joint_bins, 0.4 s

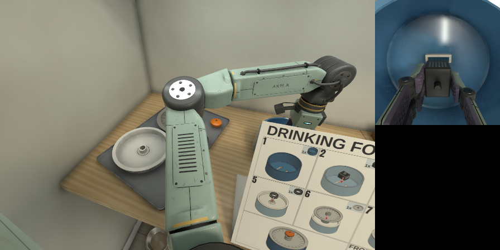R joints -39 106 81 98 -107 -96 21, 718 -107 59, 0 0 -100, -99 -13 0, 35. Torso joints 591. Base. Camera 231 37 468, 67 33 -67, 45 -89 0

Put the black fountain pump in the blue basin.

128 126 130 131 130 130 125 0 128 128 128 128
